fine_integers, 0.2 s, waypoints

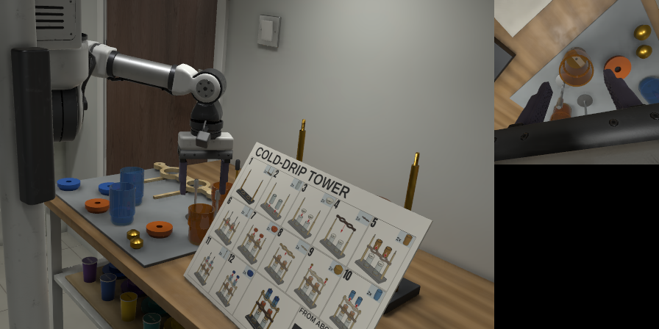R 632 15 133, 0 0 -100, -77 64 0, 75. Base. Camera -218 -710 548, 77 56 -30, 60 -79 8
63220,1475,13349,-13343,28429,-43,7481,0,0,0

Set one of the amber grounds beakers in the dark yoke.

63294,1406,10949,-13353,28437,-39,7481,-2,4,0
